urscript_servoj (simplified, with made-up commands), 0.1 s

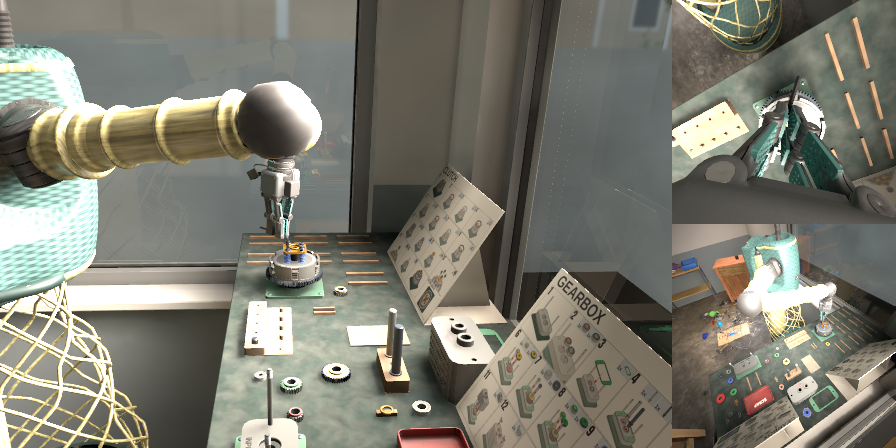R joints 114 61 61 129 -83 -76 -44, 554 -244 150, -5 3 -100, 95 31 -3, 4. Torso joints 694. Base. Camera -70 -1436 640, 52 79 -33, 84 -55 3
servoj([1.9918, 1.0574, 1.0577, 2.2566, -1.4453, -1.3275, -0.7635])
rq_move(246)
set_torso([0.694])
set_base([0.000, 0.000, 0.0000])

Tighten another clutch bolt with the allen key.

servoj([1.9999, 1.0507, 1.0460, 2.2473, -1.4469, -1.3107, -0.5989])
rq_move(255)
